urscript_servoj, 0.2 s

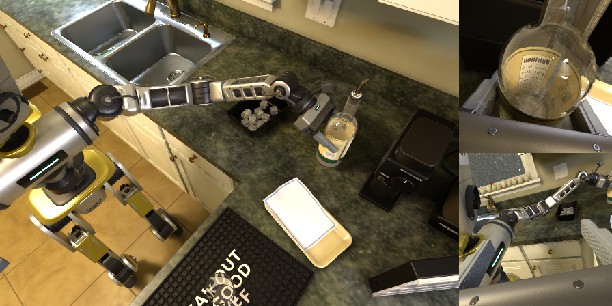R joints 62 36 -5 111 -46 84 -12, 308 -123 383, -23 97 -13, 97 22 -7, 110. L joints 44 61 -10 71 -114 53 -14, 605 571 166, 89 5 -45, 4 -100 -4, 75. Torso joints 398. Camera 688 65 770, -40 39 -83, 76 65 -6
servoj([1.0851, 0.6212, -0.0897, 1.9383, -0.8089, 1.4700, -0.2087]) # right
rq_move(0) # right
servoj([0.7726, 1.0686, -0.1726, 1.2340, -1.9850, 0.9323, -0.2493]) # left
rq_move(82) # left
set_torso([0.398])

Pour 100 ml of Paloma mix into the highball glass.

servoj([1.0814, 0.6226, -0.0868, 1.9414, -0.8077, 1.4699, -0.2092]) # right
servoj([0.7599, 1.0482, -0.1816, 1.3628, -2.0412, 0.9538, -0.2704]) # left
rq_move(106) # left
